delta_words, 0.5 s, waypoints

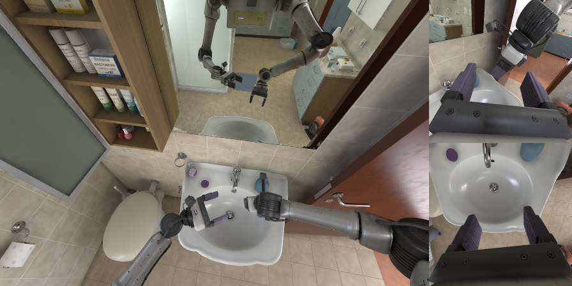R 173 719 245, -3 93 37, 100 0 8, 72. L 18 629 200, 94 0 35, 35 0 -94, 76. Base. Head 10 52. Camera 1055, 0 79 62, 100 0 0

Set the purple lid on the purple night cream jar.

R away 1 L away 1 B559501593 E500500
